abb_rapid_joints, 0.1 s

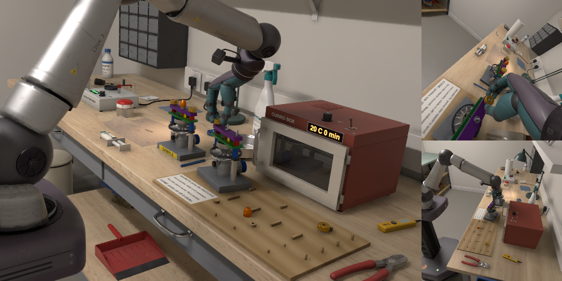R joints -13 37 -16 72 48 77 -103, 585 149 162, -1 0 -100, 0 100 0, 17, tips 15 30 124, 24 62 126, 6 62 125, -10 42 58, -21 41 53. Torso joints 665. Base. Camera -97 -702 456, 58 75 -31, 80 -59 7
MoveAbsJ [-13.1,37.3,-15.6,72.1,48.0,77.4,-102.8], vmax, fine, tool0;
g_MoveTo 17.3;
Set_thumb [14.6,29.6,123.8];
Set_index [23.9,61.7,126.0];
Set_middle [6.2,62.2,125.0];
Set_ring [-9.7,41.9,58.1];
Set_little [-21.3,41.3,52.6];
Set_torso [665.5];
Set_base [0.0,0.0,0.0];

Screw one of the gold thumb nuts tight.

MoveAbsJ [-19.0,30.2,-20.9,84.2,52.0,59.8,-87.8], vmax, fine, tool0;
g_MoveTo 2.6;
Set_thumb [15.6,37.6,121.8];
Set_index [22.9,54.9,124.2];
Set_middle [6.0,58.5,123.5];
Set_ring [-10.7,42.6,56.4];
Set_little [-21.0,41.3,52.5];
